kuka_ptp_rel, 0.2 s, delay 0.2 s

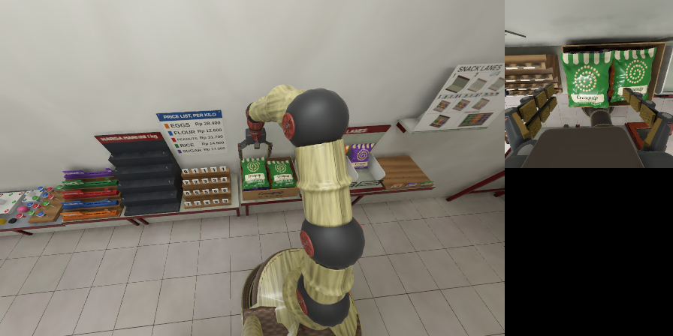R joints -10 25 10 92 0 53 10, 642 110 1102, 0 0 -100, 0 -100 0, 132. Torso joints 306. Base. Head -6 53. Camera 53 185 1790, 60 -6 -80, -10 -100 0

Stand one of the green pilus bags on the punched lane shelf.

PTP_REL {A1 0.14, A2 3.95, A3 -0.59, A4 -3.55, A5 0.82, A6 4.78, A7 -0.09}
